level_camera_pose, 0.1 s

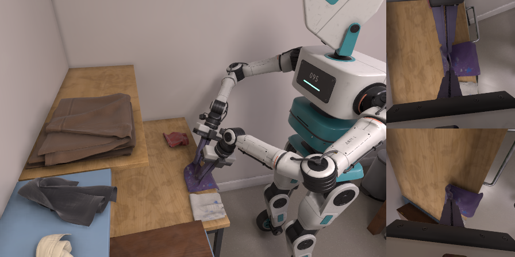R 37 736 843, -34 82 -45, 86 47 22, 3. L 55 741 761, -41 90 15, 90 37 23, 3. Base. Camera 1575, 1 55 83, 100 -3 0
R509684461466582455586547522003 L514685440459590515590537523003 B500500500

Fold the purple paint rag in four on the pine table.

R513686462465582454585549521000 L517687441457589514589539523000
